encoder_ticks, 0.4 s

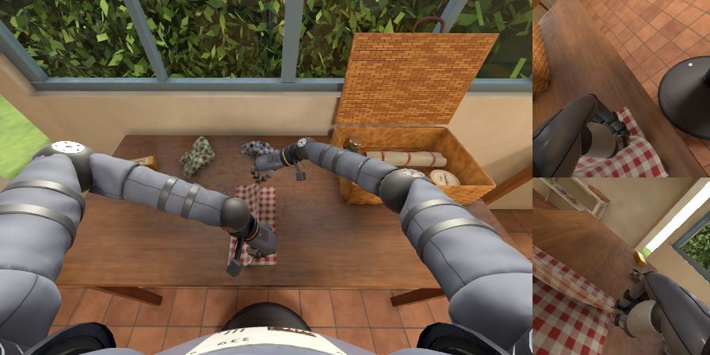R joints 63 14 -87 48 -47 49 93, 591 28 78, 1 30 -95, 0 95 30, 0, tips 14 40 124, 21 51 126, 3 50 127, -12 47 121, -28 49 110. L joints 77 27 -116 119 59 -51 12, 316 34 79, 0 32 -95, 1 95 32, 0, tips 14 -41 125, 20 -51 126, 4 -49 126, -13 -47 121, -28 -49 109. Torso joints 788. Base. Head 0 52. Camera 125 0 692, 62 0 -79, 0 -100 0
2770,2212,1053,2599,1512,2605,3110,0,14,40,124,21,51,126,3,50,127,-12,47,121,-28,49,110,2929,2352,733,3406,2725,1464,2182,0,14,-41,125,20,-51,126,4,-49,126,-13,-47,121,-28,-49,109,788,0,0,2048,2049,2639

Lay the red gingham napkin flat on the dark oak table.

2717,2211,1103,2521,1550,2656,2996,0,17,58,117,20,39,121,4,42,123,-12,47,121,-28,49,110,2888,2268,729,3328,2707,1439,2205,0,17,-60,117,19,-39,121,5,-42,123,-13,-47,122,-28,-50,109,788,0,0,2048,2049,2639
